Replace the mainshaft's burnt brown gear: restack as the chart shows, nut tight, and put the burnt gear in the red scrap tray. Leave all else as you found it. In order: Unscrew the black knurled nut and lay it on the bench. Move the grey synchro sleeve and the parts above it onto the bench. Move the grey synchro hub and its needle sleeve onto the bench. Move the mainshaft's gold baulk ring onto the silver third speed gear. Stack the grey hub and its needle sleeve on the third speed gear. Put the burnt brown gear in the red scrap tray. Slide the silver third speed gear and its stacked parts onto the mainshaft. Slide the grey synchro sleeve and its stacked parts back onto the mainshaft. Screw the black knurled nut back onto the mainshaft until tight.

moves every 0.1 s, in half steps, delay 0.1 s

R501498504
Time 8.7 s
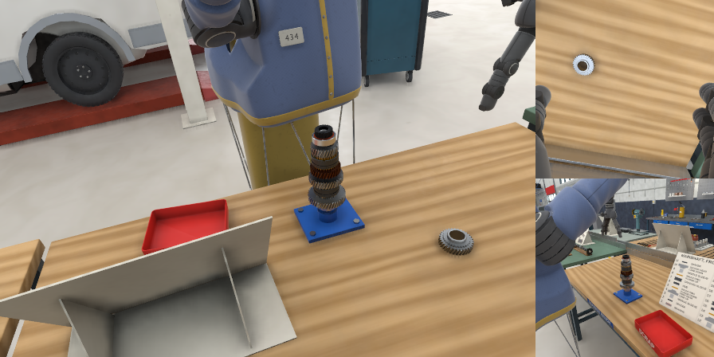C536 R610578407500600500592500539152t500408677i515590678m485590678e502468401

R501498504 B495500495
B482500482
B466501466
B456502456
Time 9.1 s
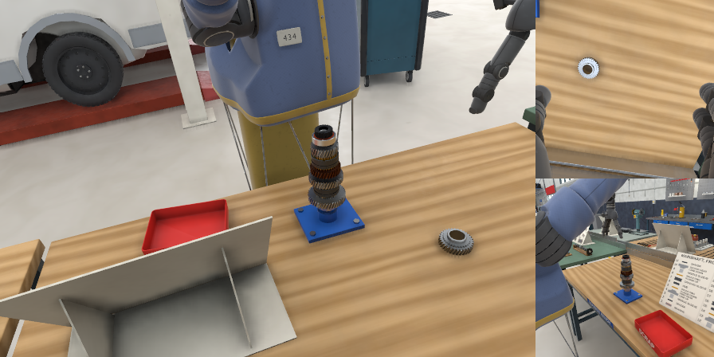C536 R603579407499600501594500535152t500408677i515590678m485590678e498468404

B453502454
B459501459
B472501472
hold
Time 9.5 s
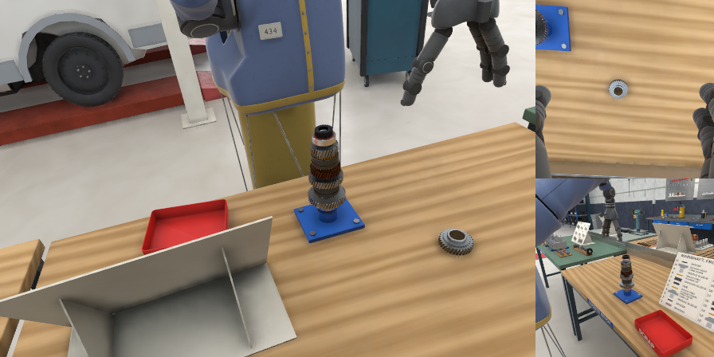C536 R578577416500600500597500523152t500408677i515590678m485590678e473468424

hold
hold
hold
hold
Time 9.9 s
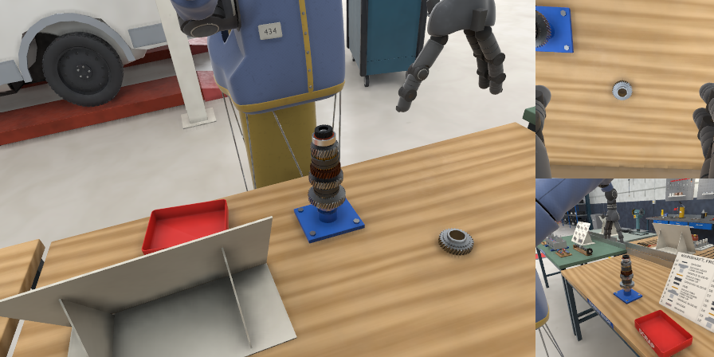C536 R578579414500600501597500522152t500408677i515590678m485590678e471468427

hold
hold
hold
hold
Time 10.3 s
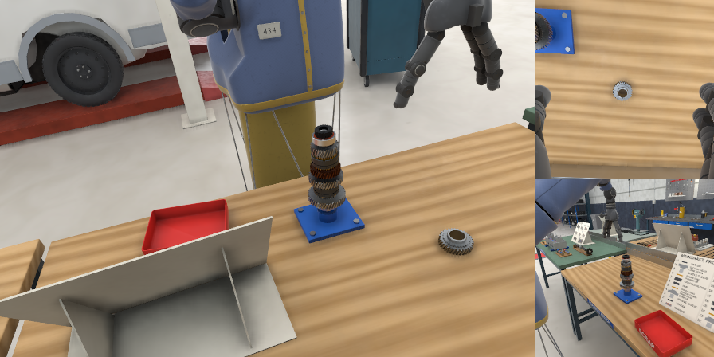C536 R577578415500600501597500522152t500408677i515590678m485590678e470468427

hold
hold
hold
hold
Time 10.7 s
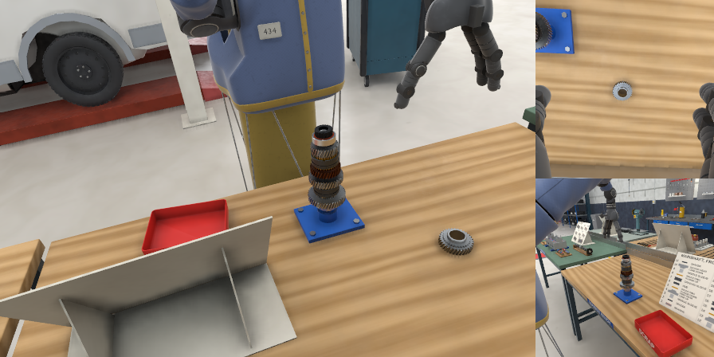C536 R577578415500600501597500522152t500408677i515590678m485590678e470468427

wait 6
R497498503498504501500t500506500i500494500m500494500
R489498505498508501500t500512500i500488500m500488500
R475496508500512500500t500511500i500489500m500489500e476488504
R463494510500520500500t500510499i500490499m500490499e466476513
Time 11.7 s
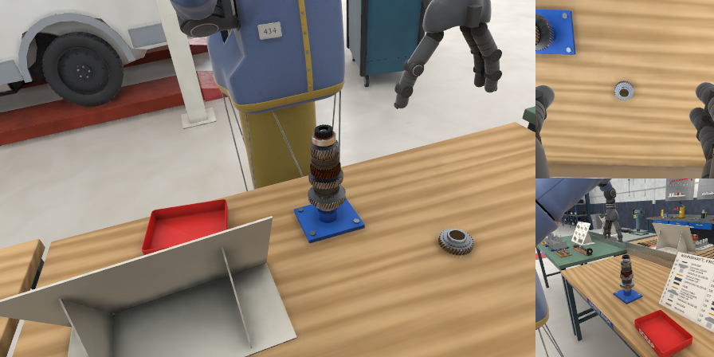C536 R576578415500600500598500520147t500414677i515584679m485584679e469468427

R450492515500528500500t500507499i500489499m500489499e452482506
R440494516500534500500t500506500i500489500m500489500e438498493
R432494516500538500500t500506500i500488500m500488500e429506487
R426494517500542500500t500507500i500487500m500487500e425508489
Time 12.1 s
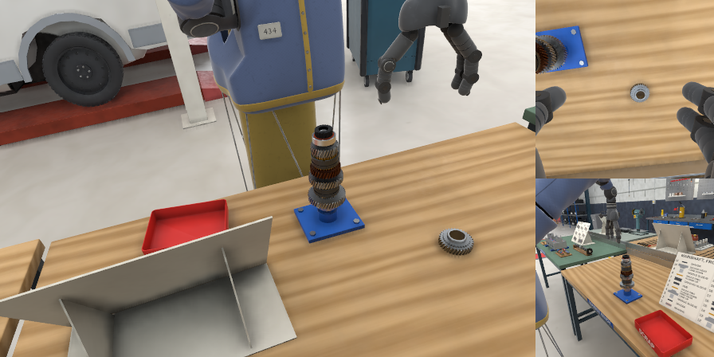C536 R565577418500600500600500500121t500426676i515570678m485570678e458464428

R424492518500544500500t500508500i500488500m500488500e424508493
R424492520501542502500t500508500i500488500m500488500e428490508
R424492520502542501500t500508500i500495500m500495500e431476522
R426490519502542501500t500509500i500495500m500495500e426484519
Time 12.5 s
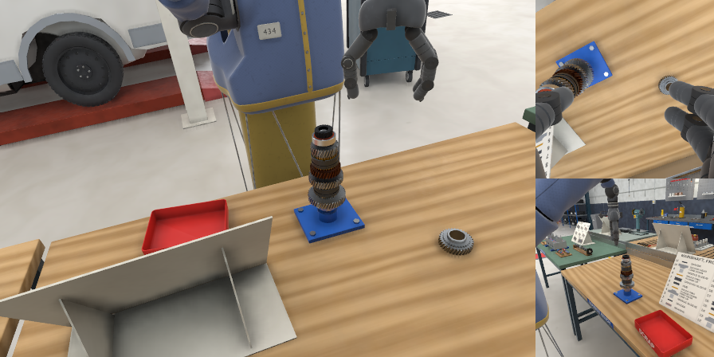C536 R549577421500600499595499469098t500434677i515555678m485555678e442464428

R428492519500540500500t500510500i500498500m500498500e428502508
R434494515500538500500t500499500i500498500m500498500e433510503
R446494514502530501500t500507500i500491500m500491500e445508502
R458496513502524501500t500504500i500499500m500499500e459508502
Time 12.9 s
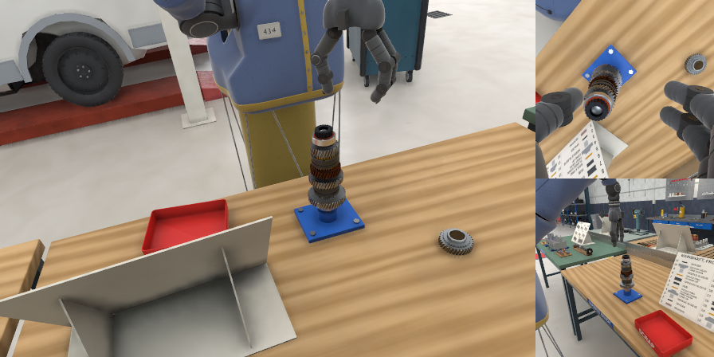C536 R531575424501600499579499439086t500442677i515551678m485551678e423462431

R473496509501516502500t500509500i500495500m500495500
R485496506501510502500t500502500i500504500m500504500
hold
hold
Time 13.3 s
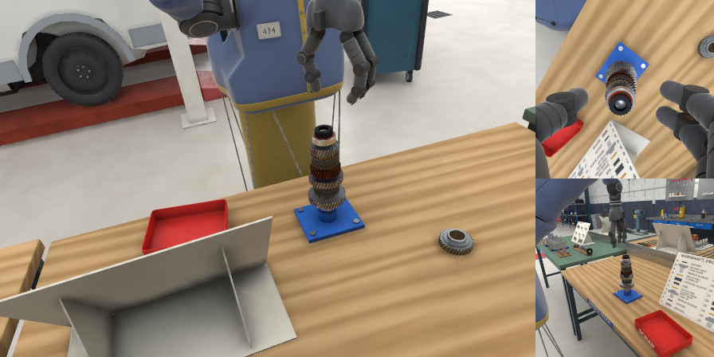C536 R526575425500600500572500431076t500449677i515548678m485548678e419463431

hold
R501498504
hold
hold
R503496503
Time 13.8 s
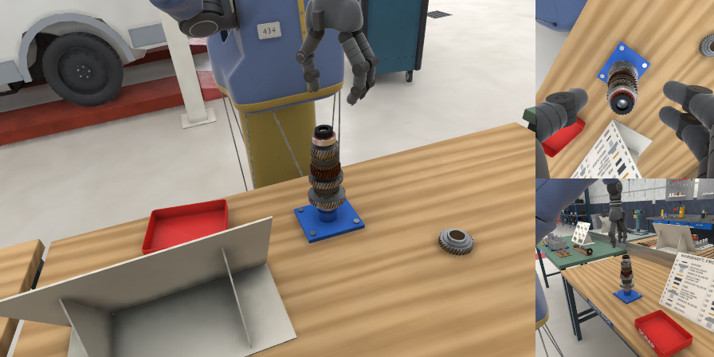C536 R526575425500600500573500431079t500449677i515550678m485550678e419463431

R503496505
hold
hold
hold
R498502499500502500500t500508493i500492494m500492494
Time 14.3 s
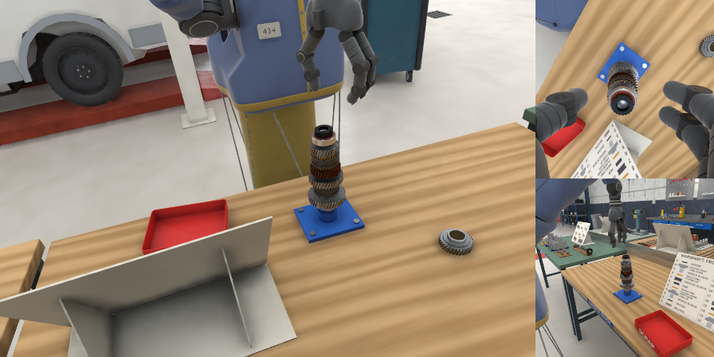C536 R526574426500600500573500431079t500449677i515550678m485550678e419462431

R492508494500504500500t500512488i500488488m500488488
R482518486500508500500t500512486i500487485m500487485
R474528480500510500500t500510491i500498499m500498499
R471538476498510501500t500507500i500497502m500497502
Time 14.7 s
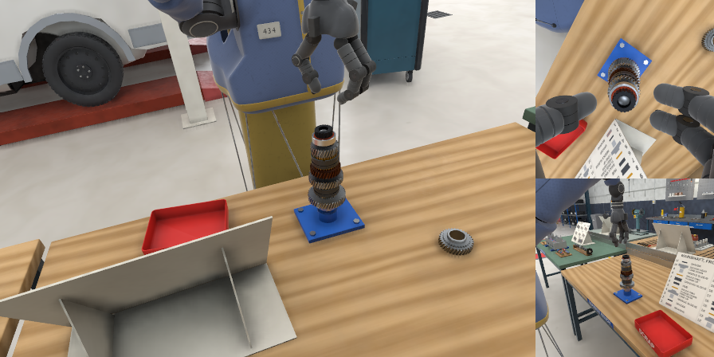C536 R523578423500600500570500428053t500461664i515537665m485537665e417464431

R476544479498510501500t500498501i500496494m500496494e478528487
R486548487t500497499i500497492m500497492e487530483
R495550497500504500500t500498496i500499493m500499493e497532480
R500542500t500501495i500500498m500500498e499526482
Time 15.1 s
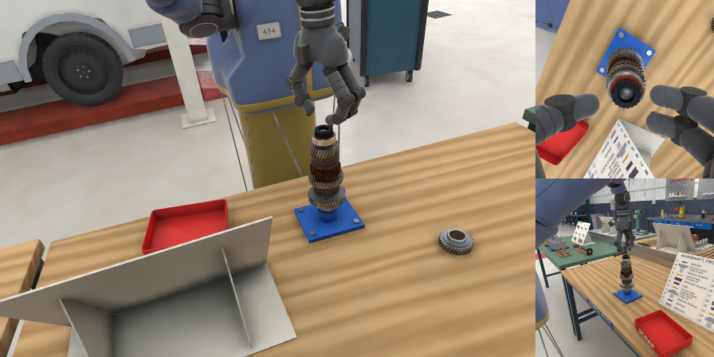C536 R518588419500600500565500424048t500463663i515534662m485534662e414470427

R501532502t500502497i500501500m500501500
R501520504t500504501i500495498m500495498
R501512504t500499502i500499500m500499500
R501504502t500501500i500498499m500498499
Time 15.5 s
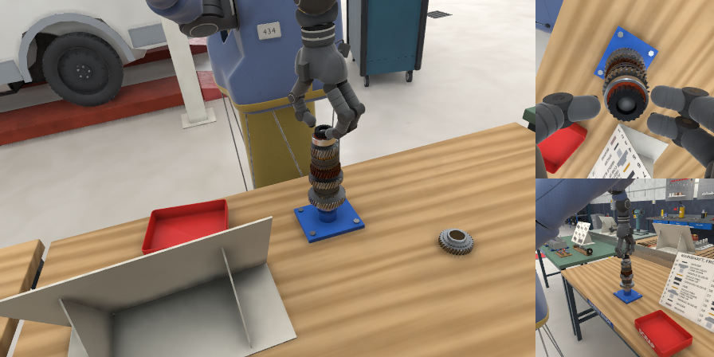C536 R518595419500600500565500424044t500466660i515532660m485532660e415474424

Rt500499498i500502500m500502500
Rt500500498
R503498503
Rt500503499i500496500m500496500
R502502501500498500500t500504500
